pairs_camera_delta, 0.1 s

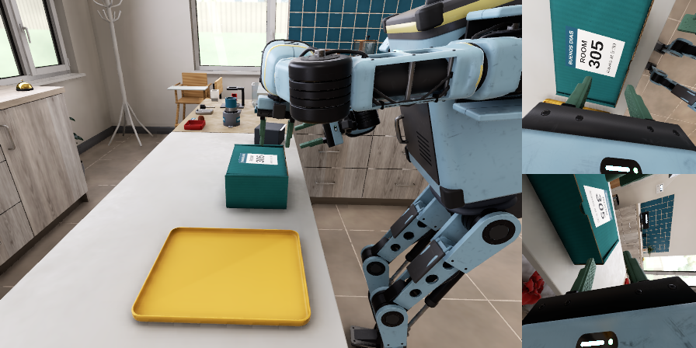R 128 -119 948, -95 29 15, -32 -87 -38, 50. L 39 -90 833, -8 90 43, 100 8 2, 60. Base. Camera 430, 1 -91 -42

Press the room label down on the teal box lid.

R: position x=+0 y=+0 z=+0 | L: position x=+12 y=-5 z=-51 rotation rx=-0.1 ry=-1.5 rz=+3.2
